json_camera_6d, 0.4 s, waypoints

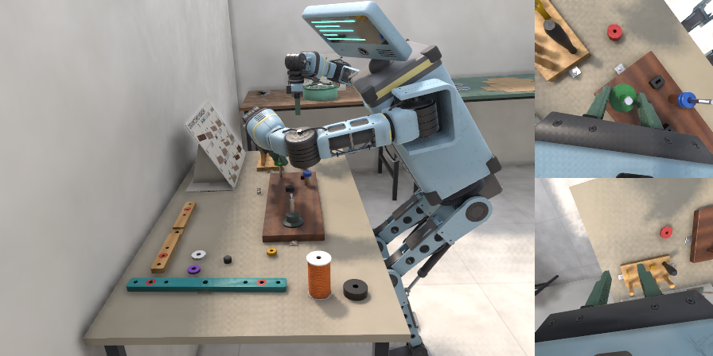R 133 -293 1734, 7 92 38, -6 38 -92, 46. L 49 -68 1519, 45 66 60, 60 26 -75, 46. Base. Camera 617, -7 -92 -38
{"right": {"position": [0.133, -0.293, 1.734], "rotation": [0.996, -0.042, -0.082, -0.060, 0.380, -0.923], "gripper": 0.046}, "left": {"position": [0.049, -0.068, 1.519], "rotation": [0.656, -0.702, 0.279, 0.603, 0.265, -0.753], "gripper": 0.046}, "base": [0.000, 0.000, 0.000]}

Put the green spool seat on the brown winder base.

{"right": {"position": [0.133, -0.293, 1.734], "rotation": [0.996, -0.042, -0.082, -0.060, 0.381, -0.923], "gripper": 0.046}, "left": {"position": [0.053, -0.023, 1.537], "rotation": [0.656, -0.701, 0.279, 0.603, 0.265, -0.752], "gripper": 0.037}, "base": [0.000, 0.000, 0.000]}
